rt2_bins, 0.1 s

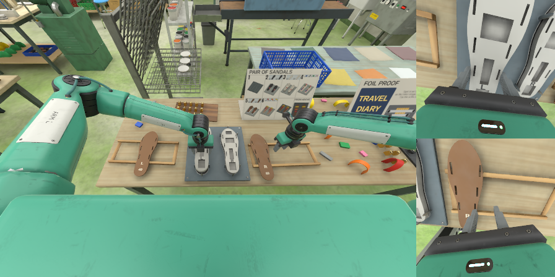R 461 -358 902, 0 1 -100, 30 -96 -1, 38. L 453 30 878, 0 0 -100, 0 -100 0, 68. Base. Head 0 57. Camera 126 -2 1504, 55 0 -84, 0 -100 0

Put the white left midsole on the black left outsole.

0 128 128 128 128 128 128 167 129 128 127 128 128 129 111 128 128 128 128 128
